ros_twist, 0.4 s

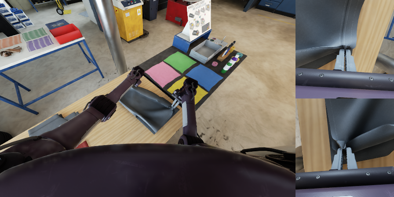R 474 -196 856, -25 31 -92, 75 66 2, 9. L 686 140 854, 25 37 -90, 62 65 44, 2. Base. Head 0 58. Camera 126 0 1521, 53 0 -85, 0 -100 0

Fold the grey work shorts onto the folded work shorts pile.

right_twist: {linear: {x: 0.009, y: -0.014, z: -0.026}, angular: {x: 0.09, y: 0.13, z: 0.02}}
right_gripper: {position: 0.005}
left_twist: {linear: {x: 0.007, y: -0.005, z: -0.014}, angular: {x: 0.08, y: -0.02, z: 0.03}}
left_gripper: {position: 0.001}
cmd_vel: {linear: {x: 0.000, y: 0.000}, angular: {z: 0.000}}
head: {pan: 0.00, tilt: 0.00}
